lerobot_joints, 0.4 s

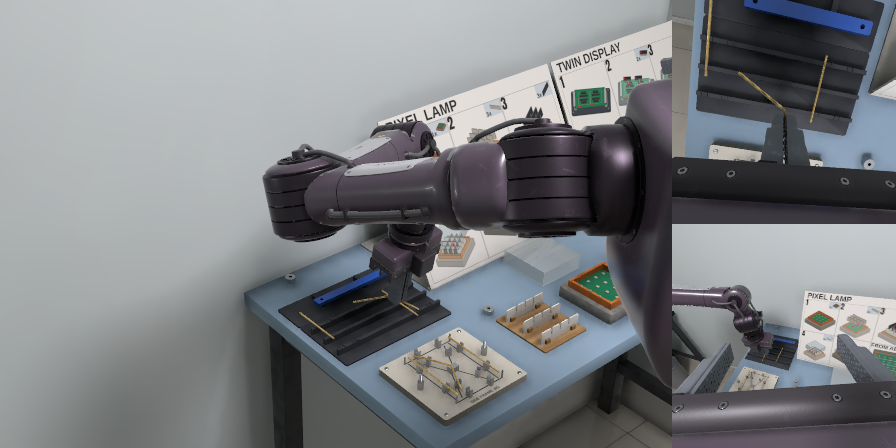R joints 51 54 -29 140 -58 -11 -78, 429 -10 463, 49 79 -37, 85 -53 -2, 110. L joints 56 55 -72 90 -71 -28 -21, 509 321 72, 18 10 -98, 67 -74 5, 2. Torso joints 812. Base. Camera -803 468 991, 86 -3 -51, -4 -100 0
{"right_j1.pos": 51.4, "right_j2.pos": 54.2, "right_j3.pos": -28.6, "right_j4.pos": 140.2, "right_j5.pos": -57.9, "right_j6.pos": -10.6, "right_j7.pos": -78.2, "right_grip.pos": 100, "left_j1.pos": 56.1, "left_j2.pos": 55.4, "left_j3.pos": -72.4, "left_j4.pos": 89.7, "left_j5.pos": -71.5, "left_j6.pos": -28.4, "left_j7.pos": -21.1, "left_grip.pos": 1, "t1.pos": 811.8, "forward.pos": 0.0, "left.pos": 0.0, "turn_left.pos": 0.0}

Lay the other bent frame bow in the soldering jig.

{"right_j1.pos": 51.6, "right_j2.pos": 54.1, "right_j3.pos": -28.5, "right_j4.pos": 140.2, "right_j5.pos": -58.1, "right_j6.pos": -10.5, "right_j7.pos": -78.0, "right_grip.pos": 100, "left_j1.pos": 64.3, "left_j2.pos": 53.0, "left_j3.pos": -81.3, "left_j4.pos": 89.9, "left_j5.pos": -77.7, "left_j6.pos": -21.5, "left_j7.pos": 20.3, "left_grip.pos": 0, "t1.pos": 811.0, "forward.pos": 0.1, "left.pos": -0.2, "turn_left.pos": 0.0}
